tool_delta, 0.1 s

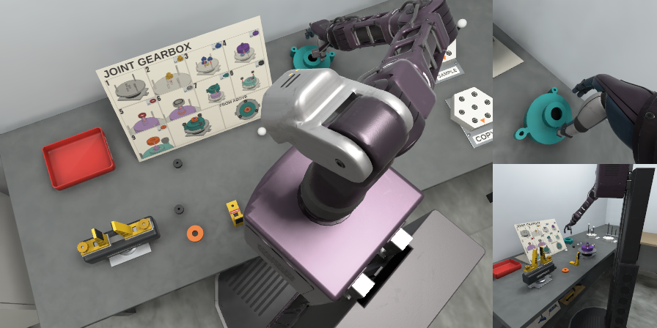R 192 1101 723, 0 100 -1, -37 0 93, 68, tips 12 -1 105, 20 80 106, 5 79 105, -8 34 55, -18 33 49. Base. Camera 1207, 0 95 32, 100 0 0

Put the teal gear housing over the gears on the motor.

R499500510499499501499t500500500i500500500m500500500r500500500l501500499 B500500500
